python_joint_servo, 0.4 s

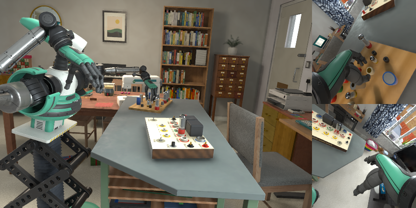R joints 131 91 -65 127 -79 104 -142, 341 -327 290, 1 0 -100, 100 0 1, 96, tips 15 -12 123, 21 106 124, 4 106 125, -13 107 122, -28 104 102. L joints 84 101 -72 79 125 -72 -61, 412 582 63, -1 -1 -100, -81 58 0, 37, tips 15 -21 124, 24 -73 126, 6 -73 125, -10 -40 66, -22 -40 59. Torso joints 197. Base. Camera 684 -1038 433, -13 96 -24, 99 15 5
right.servo_j([2.287, 1.585, -1.133, 2.222, -1.373, 1.822, -2.482])
right.gripper.move(0.096)
right.move_thumb(0.015, -0.012, 0.123)
right.move_index(0.021, 0.106, 0.124)
right.move_middle(0.004, 0.106, 0.125)
right.move_ring(-0.013, 0.107, 0.122)
right.move_little(-0.028, 0.104, 0.102)
left.servo_j([1.462, 1.755, -1.260, 1.384, 2.178, -1.264, -1.056])
left.gripper.move(0.037)
left.move_thumb(0.015, -0.021, 0.124)
left.move_index(0.024, -0.073, 0.126)
left.move_middle(0.006, -0.073, 0.125)
left.move_ring(-0.010, -0.040, 0.066)
left.move_little(-0.022, -0.040, 0.059)
torso.move(0.197)
base.move(0.000, 0.000, 0.000)

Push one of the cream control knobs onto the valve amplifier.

left.servo_j([1.456, 1.753, -1.270, 1.384, 2.182, -1.250, -1.064])
left.move_middle(0.006, -0.073, 0.126)
left.move_ring(-0.010, -0.040, 0.065)
left.move_little(-0.021, -0.040, 0.060)
